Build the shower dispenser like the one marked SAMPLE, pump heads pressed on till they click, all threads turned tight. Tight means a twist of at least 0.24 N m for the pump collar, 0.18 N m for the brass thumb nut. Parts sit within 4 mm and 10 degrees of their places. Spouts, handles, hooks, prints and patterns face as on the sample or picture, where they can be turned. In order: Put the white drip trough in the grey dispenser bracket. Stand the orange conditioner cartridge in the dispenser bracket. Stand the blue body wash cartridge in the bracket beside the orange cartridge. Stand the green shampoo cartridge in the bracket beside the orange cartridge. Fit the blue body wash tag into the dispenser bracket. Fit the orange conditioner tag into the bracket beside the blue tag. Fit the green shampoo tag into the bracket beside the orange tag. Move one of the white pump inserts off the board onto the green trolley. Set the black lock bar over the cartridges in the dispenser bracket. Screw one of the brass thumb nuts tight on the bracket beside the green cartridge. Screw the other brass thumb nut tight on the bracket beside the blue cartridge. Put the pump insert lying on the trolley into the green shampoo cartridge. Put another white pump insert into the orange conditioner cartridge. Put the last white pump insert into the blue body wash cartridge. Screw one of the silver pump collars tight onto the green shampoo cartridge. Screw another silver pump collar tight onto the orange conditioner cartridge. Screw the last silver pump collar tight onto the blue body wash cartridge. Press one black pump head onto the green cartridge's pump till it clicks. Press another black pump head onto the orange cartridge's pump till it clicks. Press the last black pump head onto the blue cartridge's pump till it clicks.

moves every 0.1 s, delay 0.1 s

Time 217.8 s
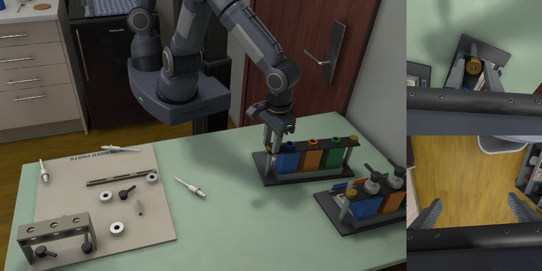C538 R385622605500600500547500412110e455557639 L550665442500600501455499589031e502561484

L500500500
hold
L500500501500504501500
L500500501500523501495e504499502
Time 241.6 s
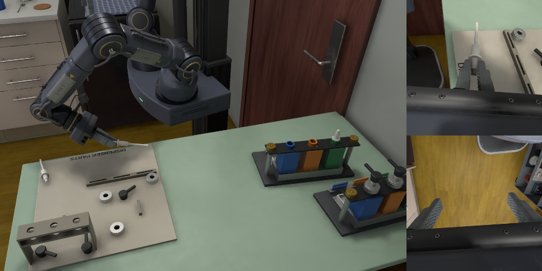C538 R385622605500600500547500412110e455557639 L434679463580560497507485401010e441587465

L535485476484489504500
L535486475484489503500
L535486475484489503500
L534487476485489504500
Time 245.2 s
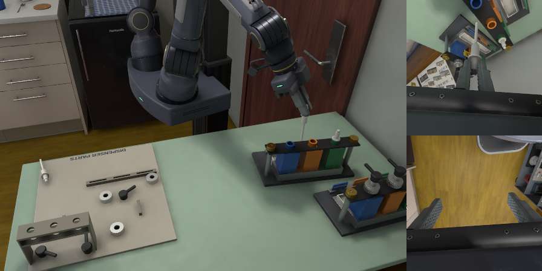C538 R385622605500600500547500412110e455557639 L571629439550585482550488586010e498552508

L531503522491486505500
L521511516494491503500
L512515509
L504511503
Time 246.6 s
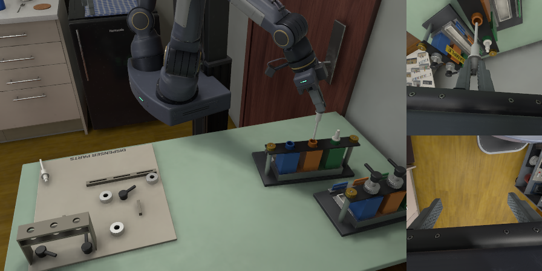C538 R385622605500600500547500412110e455556639 L582634447548586481536501593010e497553502

L499505501
L499511502
L499517501
L500521501
L500523500
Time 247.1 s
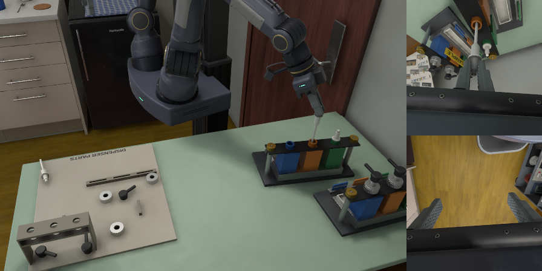C538 R385622605500600500547500412110e455556639 L582638447548586481536501593010e497553500

L500523500500501500500
L499521501
L500518502500500500500
L500514501
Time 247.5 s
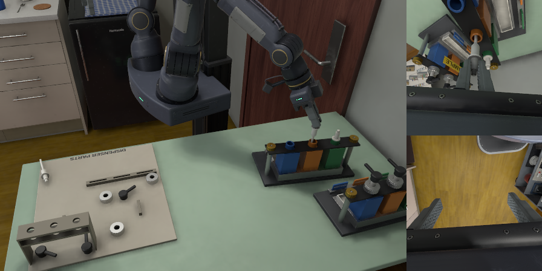C538 R385622605500600500547500412110e455556639 L582649447547586481537501593010e497556490

L499513500
L499512500
L499511500
L499512501
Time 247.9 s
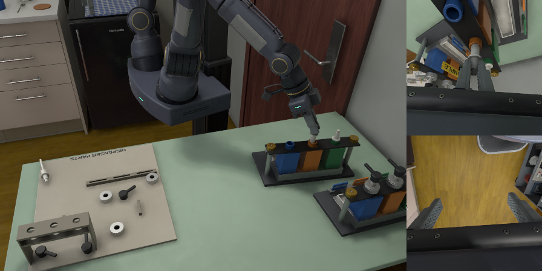C538 R385622605500600500547500412110e455556639 L582654447548586481536501593010e497558487

L499511501
L499508501
L498505501
L499503502
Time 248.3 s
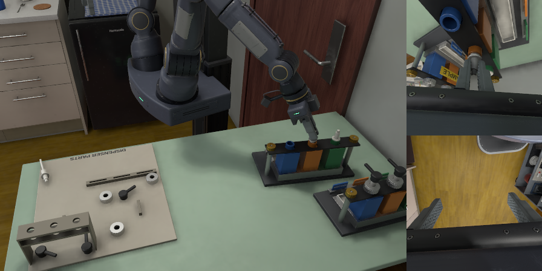C538 R385622605500600500547500412110e455556639 L582658447548586481536501593010e498560483

hold
hold
L498499501
hold
L498499501500500501511
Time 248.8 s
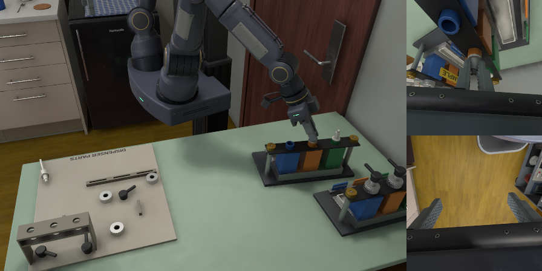C538 R385621605500600500547500412110e455556639 L582659447548586481536501593010e498560483

hold
hold
hold
hold
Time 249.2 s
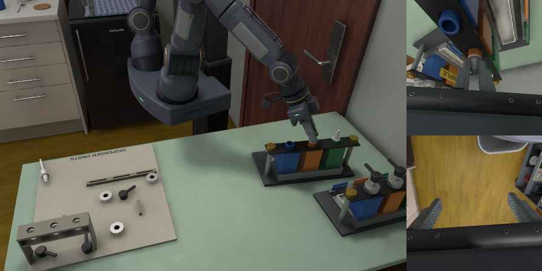C538 R385621605500600500547500412110e455556639 L582660447547586481536501593020e498560483

hold
L500497500
L500487500
L497478500
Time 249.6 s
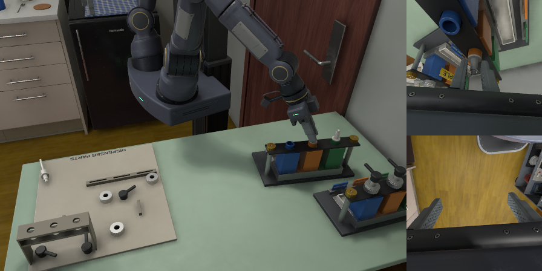C538 R385622605500600500547500412110e455556639 L582658447547586481536501593021e498559484

L481477499502501501500
L463485497504502503510
L450495496507503505500
L447503497508504505500
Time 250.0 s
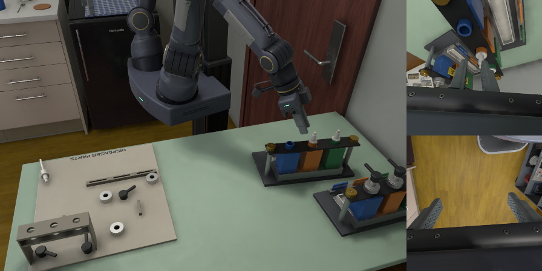C538 R385622606500600500547500412110e455556639 L569651446543589484539498592021e498554499

L443507496509504506500
L443509496509504506500
L443510495509505506500
L441510495508505507500
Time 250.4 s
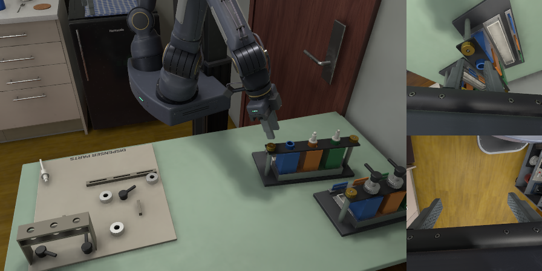C538 R385622605500600500547500412110e455556639 L545655444535593493546489588031e500553505

L443509496508504507500
L442510496508504508500
L442510495508505508500
L442510495508505508500
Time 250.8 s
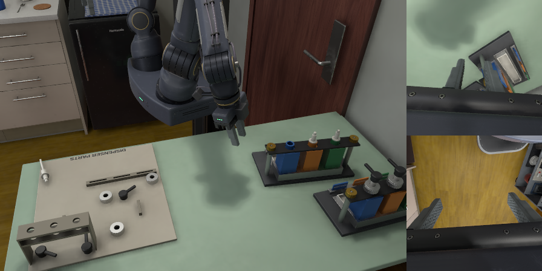C538 R385622605500600500547500412110e455556639 L521659442525597502552485584031e499553501

L442510495508505508500
L443509495507505508500
L442509496507505508500
L442509496507505508500
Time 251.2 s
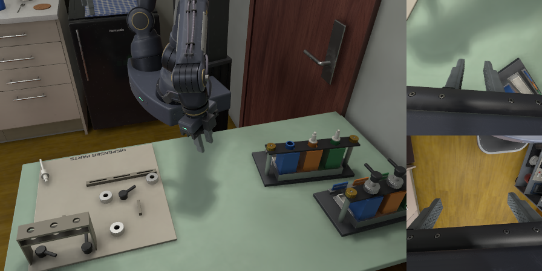C538 R385622605500600500547500412110e455556639 L500662440516598510559482578031e496555495

L443509496507505508500
L443509495507505508500
L444509495507505508500
L443509495506505509500
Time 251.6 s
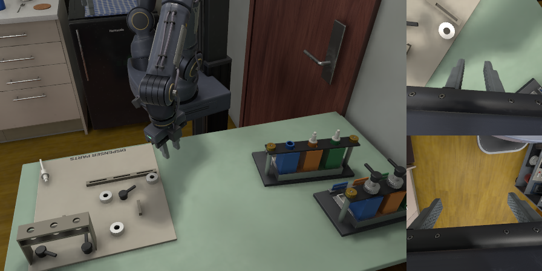C538 R385622605500600500547500412110e455556639 L472667438506598521568481571031e487559482

L444509496506505509500
L443508496506505509500
L443508496506504509500
L443508496506504509500
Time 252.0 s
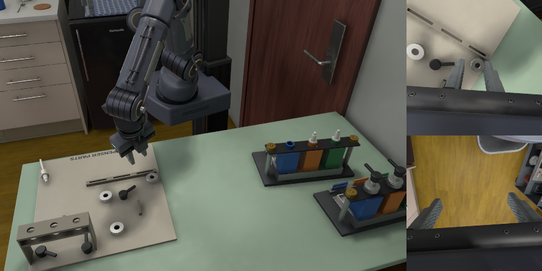C538 R385622605500600500547500412110e455556639 L451670436497596529574483565031e480563475

L443508496506505509500
L443508495505505509500
L443508495505504510500
L443508496505504510500
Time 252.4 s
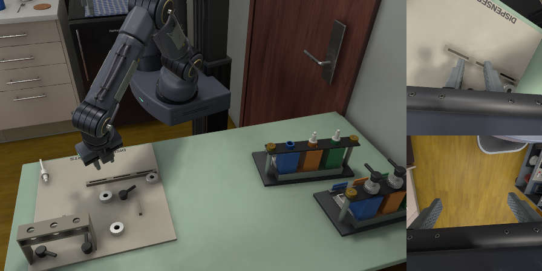C538 R385622605500600500547500412110e455556639 L424674434486591539581488558031e467574464

L444508496505504510500
L444508496505504510500
L445510496505504510500
L448510496504504509500
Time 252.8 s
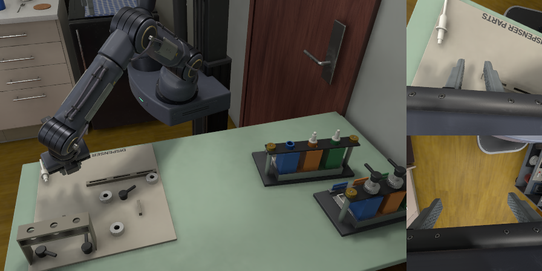C538 R385622605500600500547500412110e455556639 L403678432477586546585494553031e459584458

L458511496503503507500
L468510498502502505500
L484507499
hold
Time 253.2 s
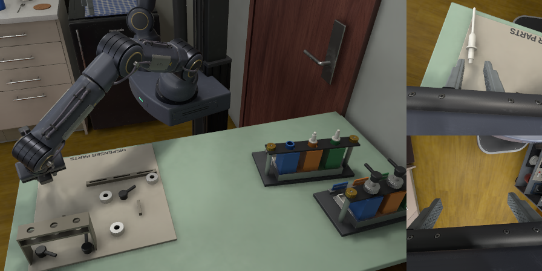C538 R385622605500600500547500412110e455557639 L386683430472582551587499549031e448599453

hold
hold
hold
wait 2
L502498501
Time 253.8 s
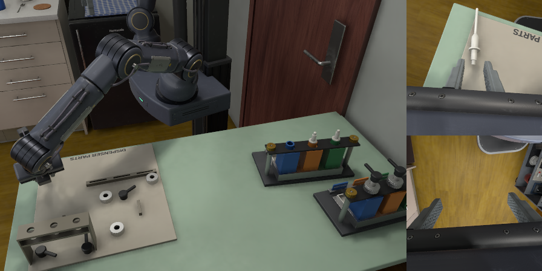C538 R385622605500600500547500412110e455557639 L386683430472582550587500549031e448599453

hold
hold
hold
L498506504
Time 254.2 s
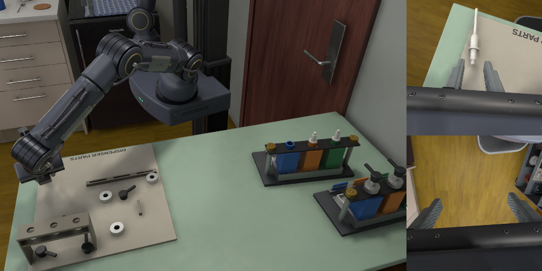C538 R385622605500600500547500412110e455557639 L386682430472582550587500549031e449598453

L496512507499499500500
L495515510
L495515510
L496513509
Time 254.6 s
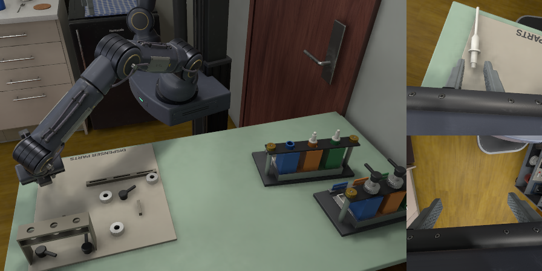C538 R385622605500600500547500412110e455557639 L385687433472582550587500550031e447600453

L497510507
L498505504
hold
hold
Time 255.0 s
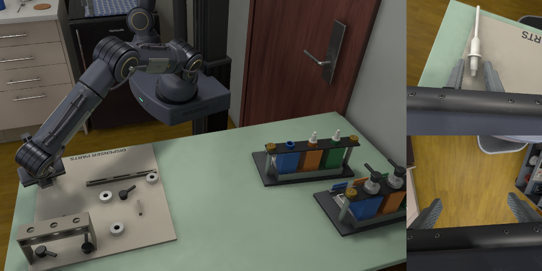C538 R385622605500600500547500412110e455557639 L383691435472582550587500550031e446601453

L501499502500500500477
hold
L500499501
hold
hold
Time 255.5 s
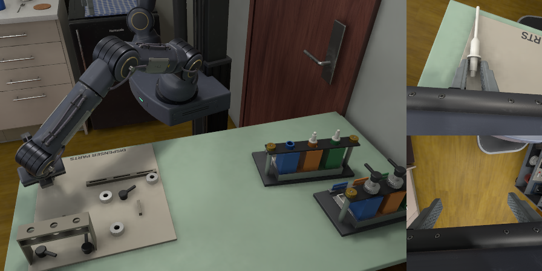C538 R385622605500600500547500412110e455557639 L383691435472582550587500550011e446601453

hold
hold
L501499501500500500497
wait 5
L501492500
L504484500
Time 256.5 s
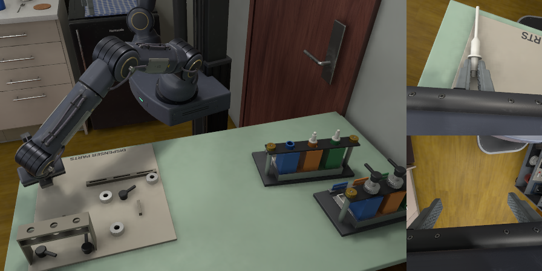C538 R385622605500600500547500412110e455557639 L383690435472582550587500550010e446600453

L516479500499499498500
L530478499498498495500e518475505
L543478498497497491500
L551479496497496488500
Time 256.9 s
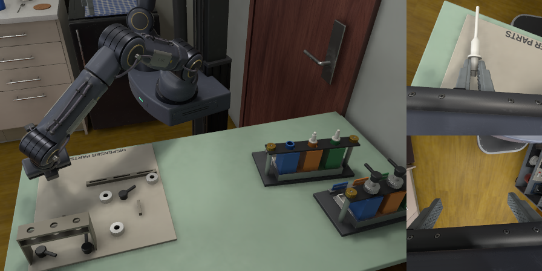C538 R385622605500600500547500412110e455557639 L394682435476585547585495552010e453590456

L555480496496495486500
L557481495496494485500
L557481496496494486500
L556482495496495486500
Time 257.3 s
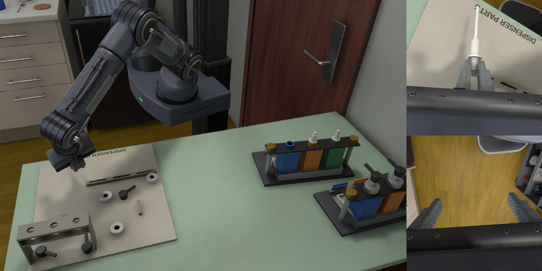C538 R385622605500600500547500412110e455557639 L417674432490591540578482560010e461578462

L556482495495495486500
L557481495494494486500
L558481495494494486500
L557481495494494487500
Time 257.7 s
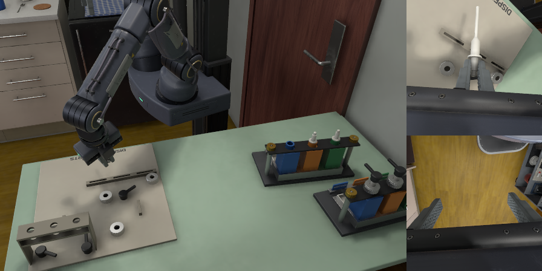C538 R385622605500600500547500412110e455557639 L438668430503594534570474567010e467571468

L557481495494494487500
L557480495494494487500
L556481496493494487500
L556481497493494487500
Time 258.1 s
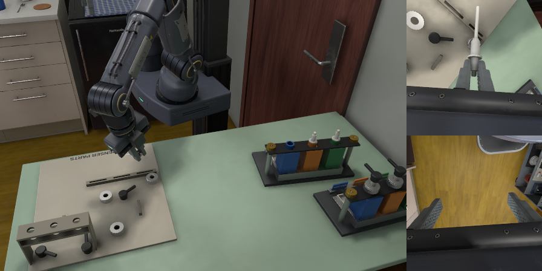C538 R385622605500600500547500412110e455557639 L465659428520595525556468576010e476563476

L555481498493495487500
L557480499492494487500
L555481500492494488500
L556480501492494488500
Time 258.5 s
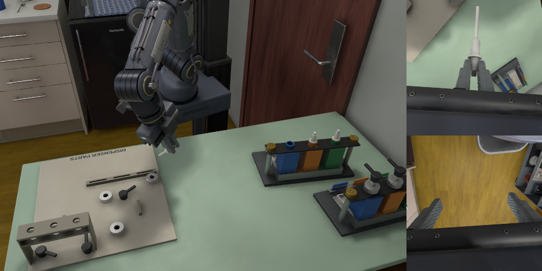C538 R385622605500600500547500412110e455557639 L488651427535592517544468584010e484559483

L556480503492495488500
L555480505491495488500
L554481508491495489500
L555480510491494489500
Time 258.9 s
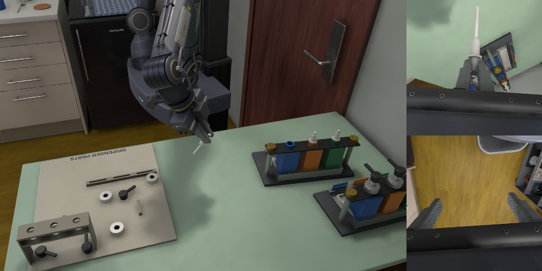C538 R385622605500600500547500412110e455557639 L508644428547588510533472590010e490556489

L554481513491495489500
L554480515490495488500
L551481518490495489500
L551482520490495489500
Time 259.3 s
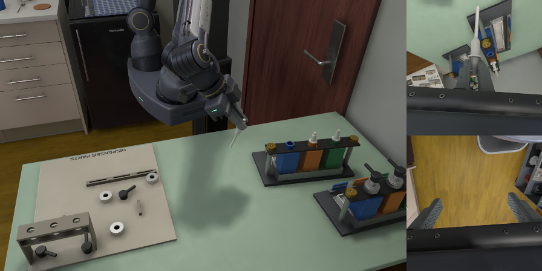C538 R385622605500600500547500412110e455557639 L534635435561579501521482596010e503554503

L552484521490495490500
L552487520489496490500
L551493516489496490500
L547500513491497491500
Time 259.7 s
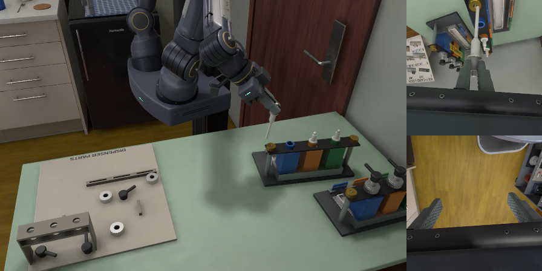C538 R385622606500600500547500412110e455557639 L556630442572569494513495599010e509554515

L535507508494498494500
L520510503
L508508500
hold
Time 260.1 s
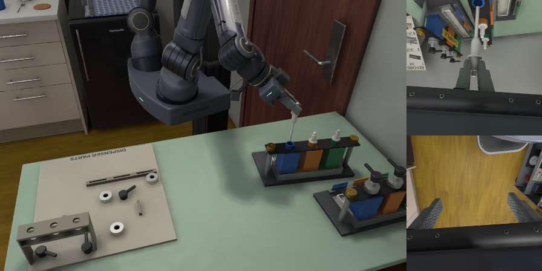C538 R385622605500600500547500412110e455557639 L566633444576565492511499599010e507553514

hold
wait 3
L498500500
hold
hold
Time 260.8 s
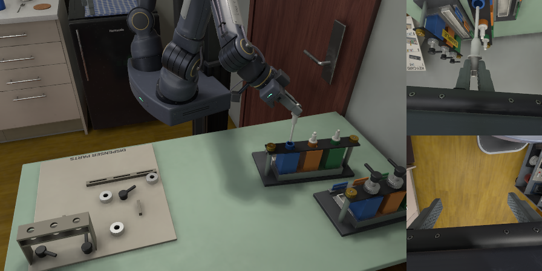C538 R385622605500600500547500412110e455557639 L566634444576565492511499599010e507553513

hold
L500505500
L500511501500499499500
L500518501
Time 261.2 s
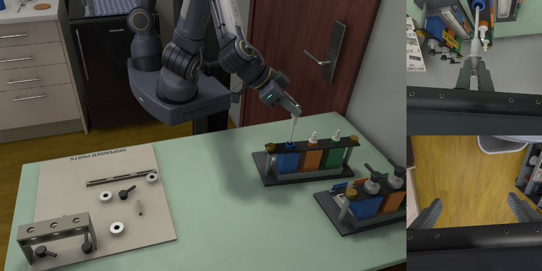C538 R385622606500600500547500412110e455557639 L566635444576565492511499599010e507553513

L500521500
L500523501
L499523501
L499521501
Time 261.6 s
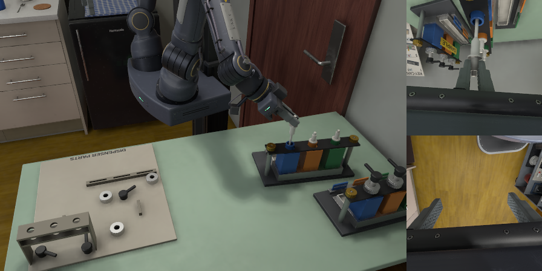C538 R385622605500600500547500412110e455557639 L566645444576564493510499599010e500554501

L500519500
L500515500
L500512501
L500511501
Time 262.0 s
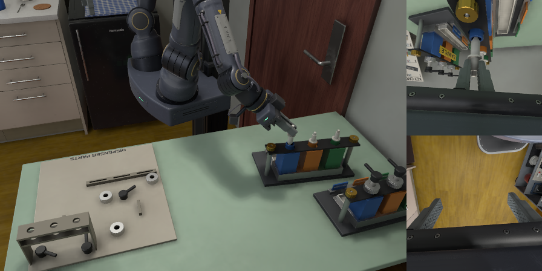C538 R385622605500600500547500412110e455557639 L566652444576564493510499599010e496555494

L499511500
L499511500
L500511500
L500509501
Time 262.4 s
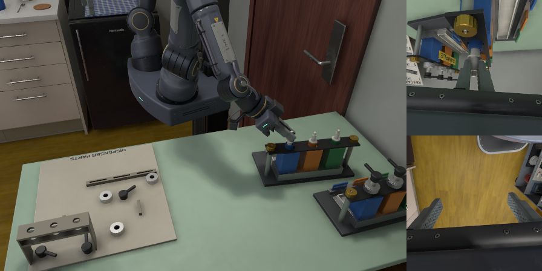C538 R385622605500600500547500412110e455557639 L566657444576564493510499599010e492557488

L499506501
hold
hold
hold
L500500500500500501511
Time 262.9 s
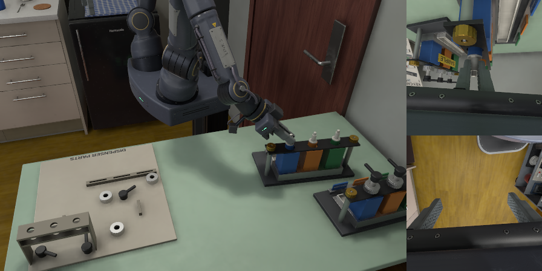C538 R385622605500600500547500412110e455557639 L566659444576564493510499599010e490559484

hold
hold
hold
hold
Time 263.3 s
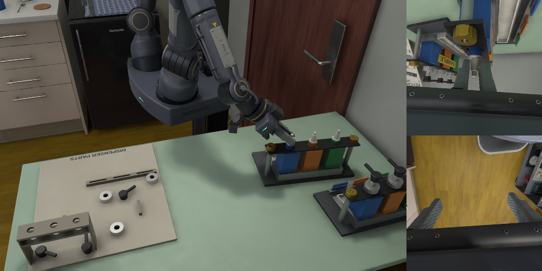C538 R385622605500600500547500412110e455557639 L566659444576565493510499599021e491559484

L500499501
L500492501
L500481501
L490477500501501501500
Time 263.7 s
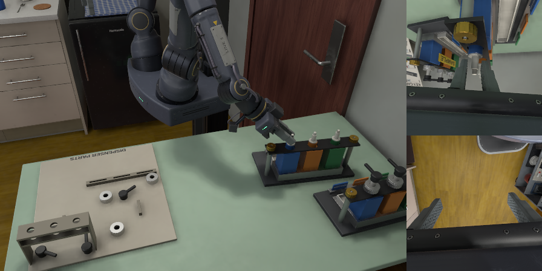C538 R385622605500600500547500412110e455557639 L566656444576565493510499599021e493557488

L473483499504504504500
L458494497507506507534
L451505496510508510500
L448513496511510512500
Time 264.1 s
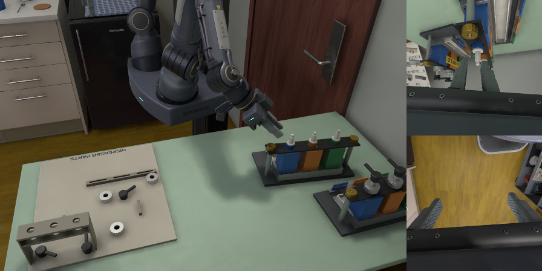C538 R385622606500600500547500412110e455557639 L553652443570571493517493598021e499554499

L448516496511511512500
L448517496510512513500
L448517496509512513500
L448517496509513513500
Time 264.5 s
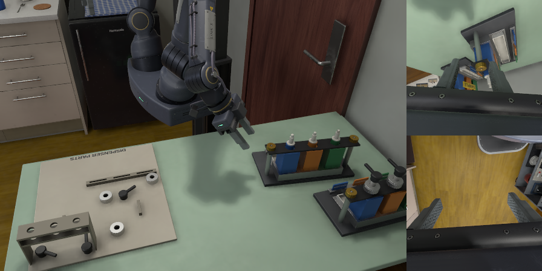C538 R385622605500600500547500412110e455557639 L529659441553584494538483591055e500554499

L448517496509513513500
L448516496508513513500
L447516496507513513500
L448516496506513513500
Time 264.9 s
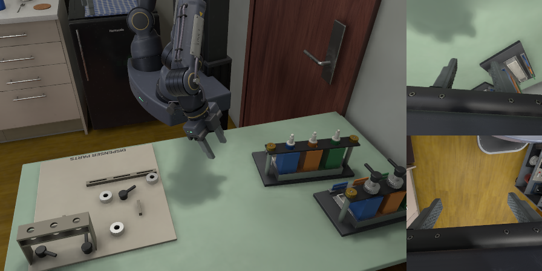C538 R385622605500600500547500412110e455557639 L506667439536593496558481579055e495555494

L449516497506514513500
L448516496505514514500
L448516496504514514500
L450516497503514513500
